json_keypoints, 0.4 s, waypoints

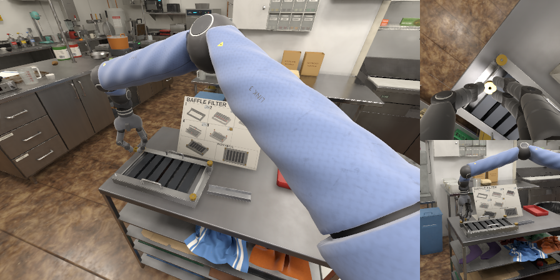R 878 229 96, -1 1 -100, 15 -99 -1, 14, tips 0 -22 176, 15 14 178, -15 14 178. Head -9 35. Camera 145 -15 634, 80 -12 -58, -15 -99 0
{"arm": {"points": [878.5, 228.1, 216.0, 875.1, 245.4, 96.1, 880.2, 212.2, 95.9], "thumb": [0.0, -21.9, 176.0], "index": [15.2, 14.3, 177.8], "middle": [-15.2, 14.0, 177.6]}, "head": [-0.154, 0.617]}

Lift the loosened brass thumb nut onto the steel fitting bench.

{"arm": {"points": [952.0, 179.6, 216.5, 958.9, 187.6, 96.5, 946.0, 172.1, 96.4], "thumb": [0.0, -13.0, 172.8], "index": [15.2, 6.6, 174.7], "middle": [-15.2, 6.3, 174.7]}}
